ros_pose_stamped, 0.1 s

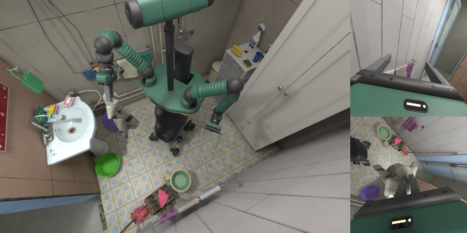R 454 -93 1433, 47 13 -87, 79 37 48, 11. L 258 474 1103, 98 19 -9, 18 -98 -4, 110. Base. Camera 629 430 2070, -38 -24 -89, -54 84 1
right_pose: {position: {x: 0.4537, y: -0.0925, z: 1.4331}, orientation: {x: 0.529, y: 0.811, z: 0.189, w: 0.166}}
right_gripper: {position: 0.0112}
left_pose: {position: {x: 0.2583, y: 0.4743, z: 1.1027}, orientation: {x: -0.737, y: -0.054, z: -0.669, w: 0.076}}
left_gripper: {position: 0.1100}
base: {forward: 0.0000, left: 0.0000, turn_left: 0.000}

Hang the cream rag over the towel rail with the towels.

right_pose: {position: {x: 0.4561, y: -0.0957, z: 1.4324}, orientation: {x: 0.526, y: 0.813, z: 0.191, w: 0.162}}
right_gripper: {position: 0.0063}
left_pose: {position: {x: 0.2604, y: 0.4718, z: 1.1033}, orientation: {x: -0.738, y: -0.054, z: -0.668, w: 0.078}}
base: {forward: -0.0026, left: 0.0026, turn_left: 0.010}
